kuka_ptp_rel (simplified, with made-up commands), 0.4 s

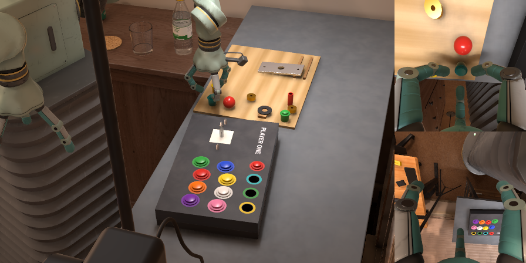R joints 103 42 -72 138 -107 125 146, 305 -168 274, 0 0 -100, 0 100 0, 142, tips 0 -82 147, 71 41 147, -71 41 147. L joints 61 96 -85 136 -130 85 -15, 250 430 46, 0 0 -100, 84 -54 0, 43, tips 0 30 133, 26 -15 133, -26 -15 133. Torso joints 409. Base. Camera 1208 -625 1022, -55 57 -61, 74 67 -5

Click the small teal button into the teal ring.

L: PTP_REL {A1 -2.91, A2 -2.47, A3 -2.92, A4 -2.20, A5 -2.77, A6 -4.94, A7 3.49}
L: GRIP(29.3)
L: SET_thumb({thumb_x 0.0, thumb_y -8.4, thumb_z 0.0})
L: SET_index({index_x -6.6, index_y 4.5, index_z 0.8})
L: SET_middle({middle_x 6.3, middle_y 4.2, middle_z 0.3})
